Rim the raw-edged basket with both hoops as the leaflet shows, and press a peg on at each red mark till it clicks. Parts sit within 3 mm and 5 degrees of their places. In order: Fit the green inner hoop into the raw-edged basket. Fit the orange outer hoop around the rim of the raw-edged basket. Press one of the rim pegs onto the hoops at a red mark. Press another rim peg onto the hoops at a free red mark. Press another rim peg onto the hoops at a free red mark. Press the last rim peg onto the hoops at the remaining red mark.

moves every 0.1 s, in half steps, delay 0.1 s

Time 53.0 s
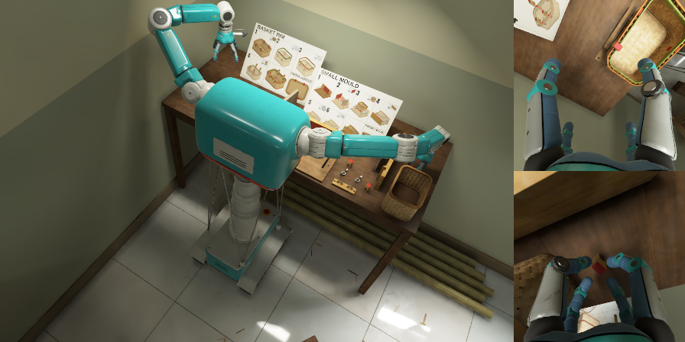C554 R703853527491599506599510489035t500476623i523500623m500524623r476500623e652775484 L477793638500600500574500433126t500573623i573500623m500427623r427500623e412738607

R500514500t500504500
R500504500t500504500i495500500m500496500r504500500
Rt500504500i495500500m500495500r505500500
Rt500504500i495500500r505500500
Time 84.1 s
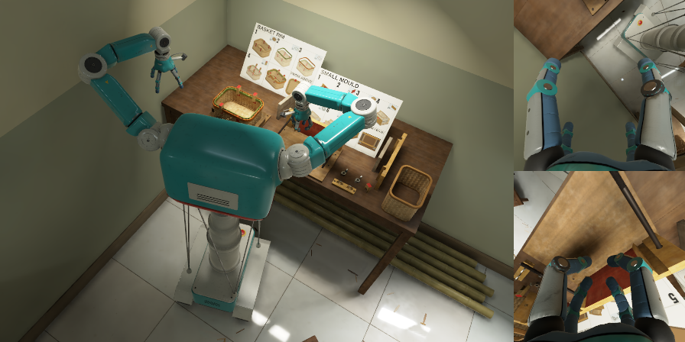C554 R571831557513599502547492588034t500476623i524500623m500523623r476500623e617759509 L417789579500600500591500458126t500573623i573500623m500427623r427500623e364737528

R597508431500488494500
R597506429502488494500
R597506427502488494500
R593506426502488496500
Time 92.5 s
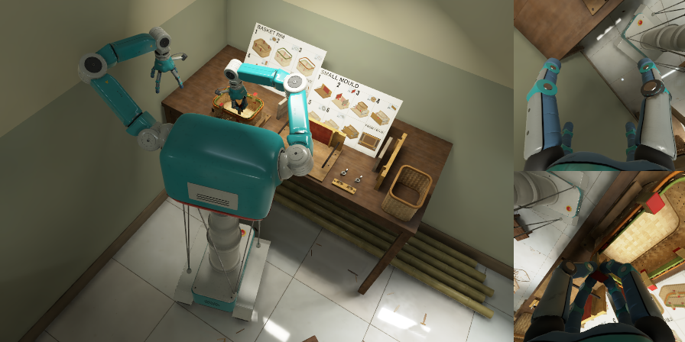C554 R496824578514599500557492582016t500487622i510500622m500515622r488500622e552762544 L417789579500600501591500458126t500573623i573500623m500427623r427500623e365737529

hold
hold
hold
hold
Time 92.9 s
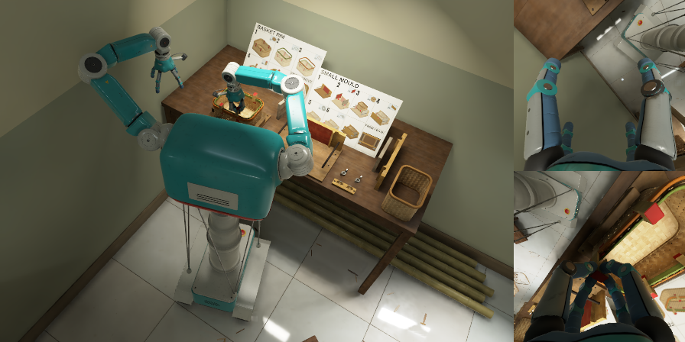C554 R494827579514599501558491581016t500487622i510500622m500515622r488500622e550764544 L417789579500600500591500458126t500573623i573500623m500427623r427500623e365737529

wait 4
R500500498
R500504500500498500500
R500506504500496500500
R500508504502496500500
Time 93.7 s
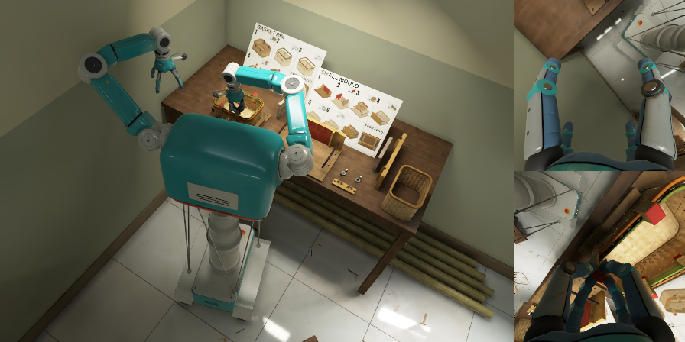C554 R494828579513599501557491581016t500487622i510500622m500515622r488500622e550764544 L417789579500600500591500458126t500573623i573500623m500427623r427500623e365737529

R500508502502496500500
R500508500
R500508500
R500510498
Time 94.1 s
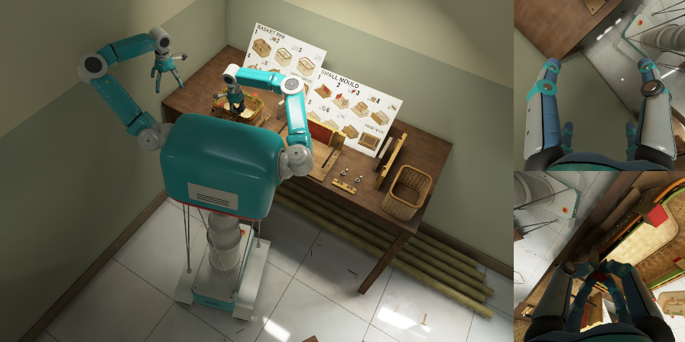C554 R494831580513599502556491583016t500487622i510500622m500515622r488500622e550766544 L417789579500600500591500458126t500573623i573500623m500427623r427500623e365737529

R500510498
R498508498
R498508498
R500510498
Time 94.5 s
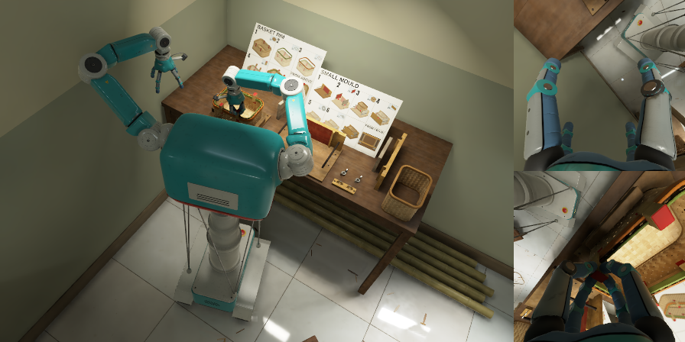C554 R494833580513599502556491583015t500487622i510500622m500515622r488500622e550767544 L417789579500600500591500458126t500573623i573500623m500427623r427500623e365737529

R500510498
R500508498
R500508498
R500508498
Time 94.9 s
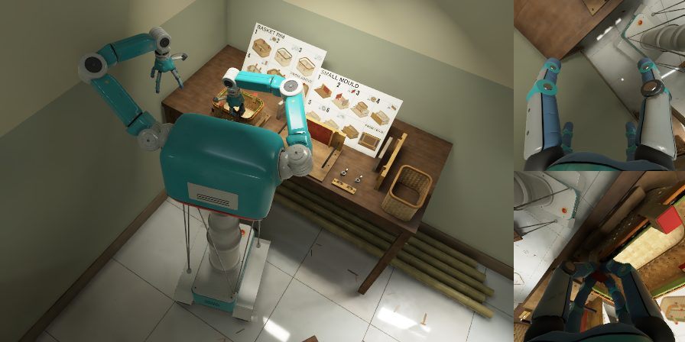C554 R494835580513599502556491583015t500487622i510500622m500515622r488500622e550768545 L417789579500600500591500458126t500573623i573500623m500427623r427500623e365737529

R500510498
R500516500
R502520500
R500498500500500500500
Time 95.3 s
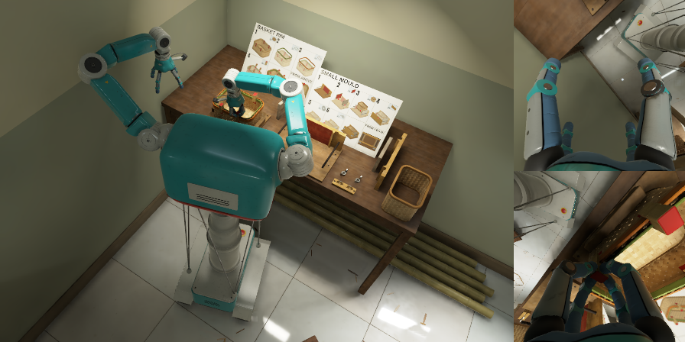C554 R494836580513599503556490582015t500487622i510500622m500515621r488500622e550769545 L417789578500600501591500458126t500573623i573500623m500427623r427500623e365737529

hold
hold
hold
hold
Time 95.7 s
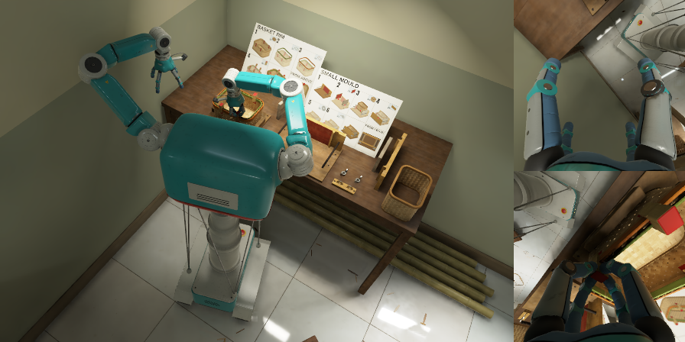C554 R494836580513599503556490582015t500487622i510500622m500515622r488500622e550769545 L417789579500600500591500458126t500573623i573500623m500427623r427500623e365737529

hold
R502500498t500533470i458500450m500456453r542500452
R502498498t500519488i473500480m500473482r527500481
R502496498t500499500i499500500m500499500r501500500
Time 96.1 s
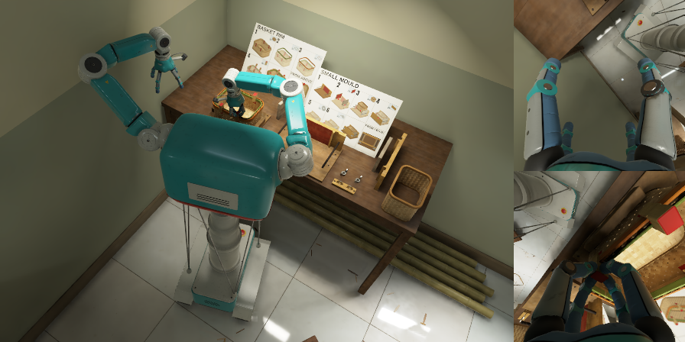C554 R494836580513599503556490582016t500487622i510500622m500515622r487500622e550769545 L417789579500600500591500458126t500573623i573500623m500427623r427500623e365737529

Rt500499500i501500500m500501500r499500500
R502496498t500498500i502500500m500502500r498500500
R502492498t500497499i502500499m500503499r497500499
R500484498t500493500i510500499m500506500r492500500
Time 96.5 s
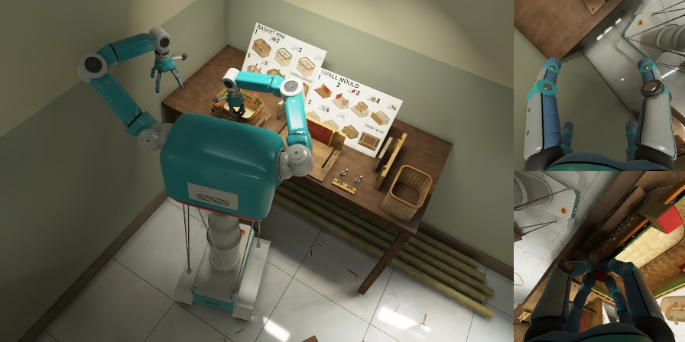C554 R494835580513599503556490583022t500483622i513500623m500518622r485500623e550769545 L417789579500600500591500458126t500573623i573500623m500427623r427500623e365737529

R502462498t500493501i512500500m500507501
R510442496i509500500m500504501r494500501
R532424492t500490501i513500501m500511501r488500501
R555414487t500482500i518500500m500518500r481500500
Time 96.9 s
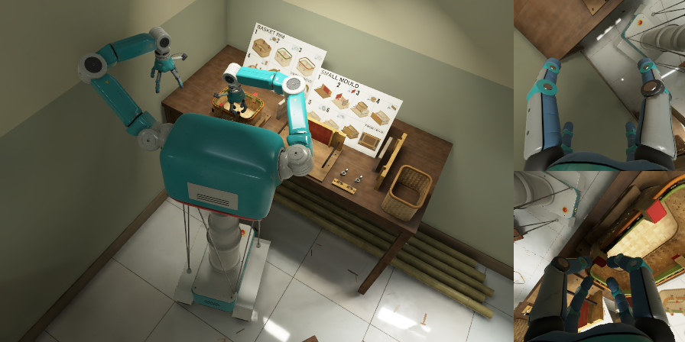C554 R497824579513599503556490583038t500475623i525500623m500526623r476500623e554762544 L417789579500600500591500458126t500573623i573500623m500427623r427500623e365737529

R571414483t500476500i524500500m500524500r475500500e569444483
R573424482t500480500i521500500m500520500r478500500
R559440485r486500500
R541458488
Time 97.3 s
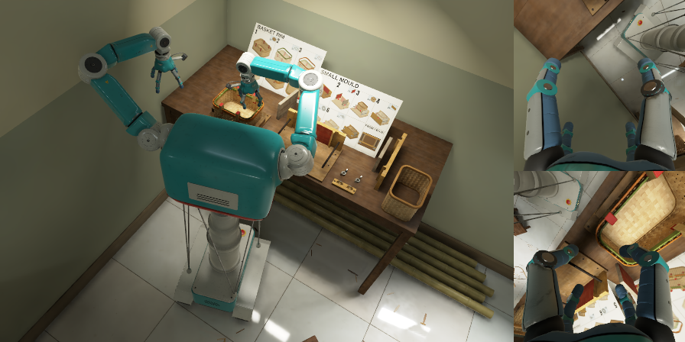C554 R511810576513599503556490582083t500451623i547500623m500548624r452500623e566754540 L417789579500600500591500458126t500573623i573500623m500427623r427500623e365737529

R522478493
R506490498
hold
hold
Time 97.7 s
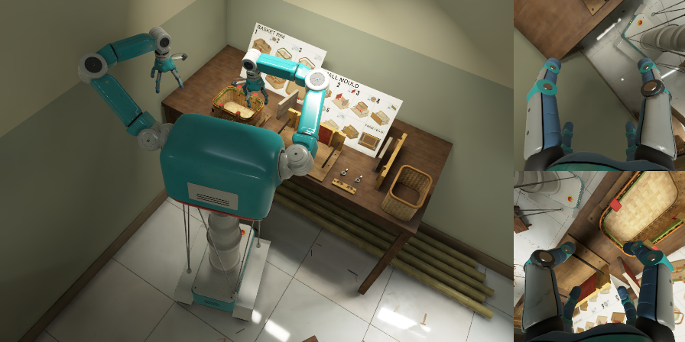C554 R515806575513599503556490583089t500449623i551500623m500551623r449500623e571751538 L417789579500600500591500458126t500573623i573500623m500427623r427500623e365737529

hold
hold
R500498498
hold
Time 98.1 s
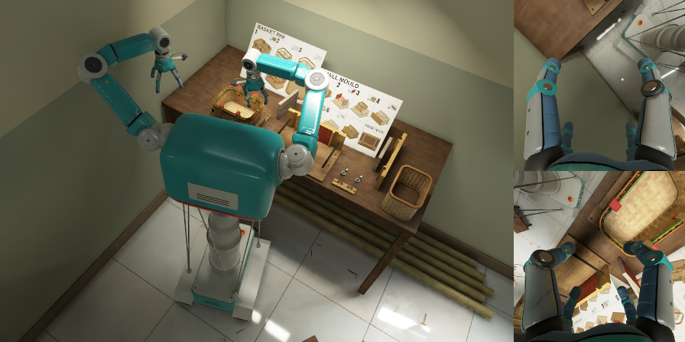C554 R515806575513599503556490583089t500449623i551500623m500551623r449500623e571751538 L417789579500600500591500458126t500573623i573500623m500427623r427500623e365737529

hold
hold
hold
hold
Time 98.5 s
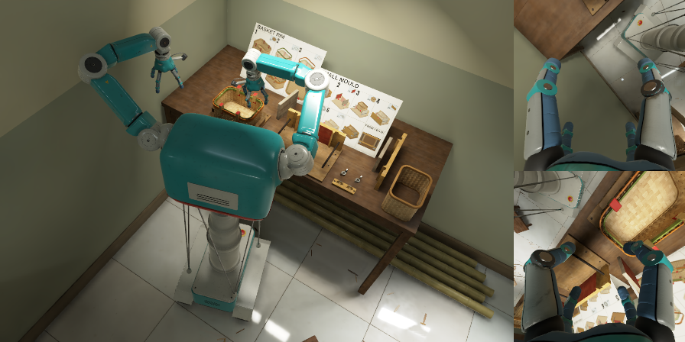C554 R515806575513599503556490583089t500449623i551500623m500551623r449500623e571751538 L417789579500600500591500458126t500573623i573500623m500427623r427500623e365737529

hold
hold
hold
hold
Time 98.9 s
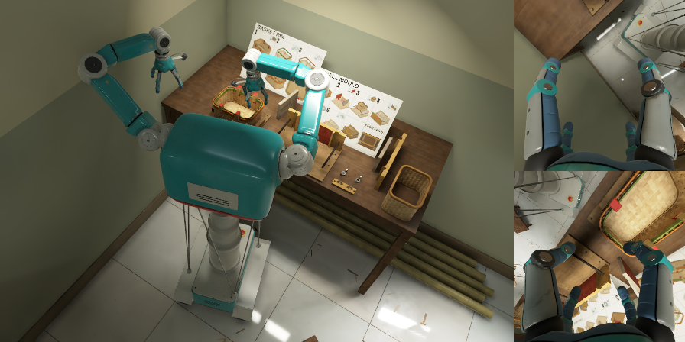C554 R515806575513599503556490583089t500449623i551500623m500551623r449500623e571751538 L417789579500600500591500458126t500573623i573500623m500427623r427500623e365737529

done
